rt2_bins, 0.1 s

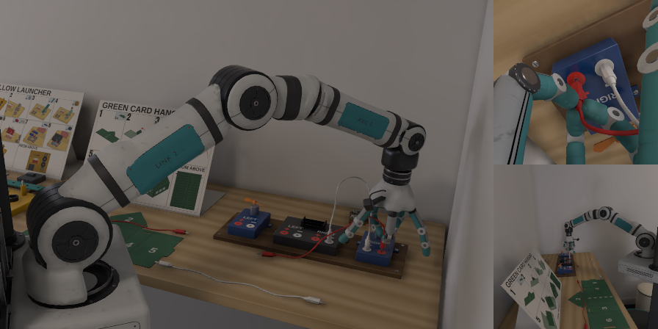R 748 82 73, -2 6 -100, 53 84 4, 6, tips 0 -10 133, 95 -31 143, 8 10 133, -6 9 132, -89 -29 145. Base. Camera 42 -788 617, 36 87 -33, 93 -37 3

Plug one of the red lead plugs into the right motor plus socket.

0 128 128 126 128 128 128 255 128 128 128 128 128 128 128 128 128 128 128 128 128 128 128 128 128 128
